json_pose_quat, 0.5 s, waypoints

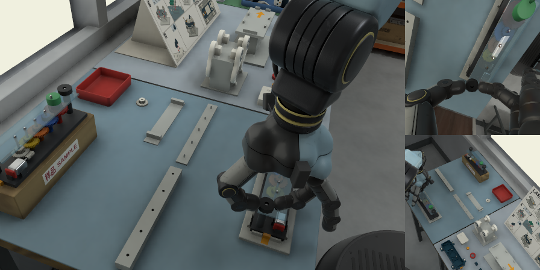R 552 231 67, 0 0 -100, -94 -34 0, 22, tips 0 -25 157, 30 108 170, 0 20 160, -30 94 176. Camera 595 589 502, 15 -74 -66, -96 -26 8
{"arm": {"position": [0.552, 0.231, 0.067], "rotation": [0.002, -0.817, 0.576, -0.001], "gripper": 0.022, "thumb": [0.000, -0.025, 0.157], "index": [0.030, 0.108, 0.170], "middle": [0.000, 0.020, 0.160], "ring": [-0.030, 0.094, 0.176]}}

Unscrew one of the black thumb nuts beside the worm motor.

{"arm": {"position": [0.552, 0.232, 0.067], "rotation": [0.002, -0.443, 0.897, -0.001], "gripper": 0.034, "thumb": [0.000, -0.030, 0.158], "index": [0.030, 0.123, 0.159], "middle": [0.000, 0.028, 0.160], "ring": [-0.030, 0.120, 0.161]}}
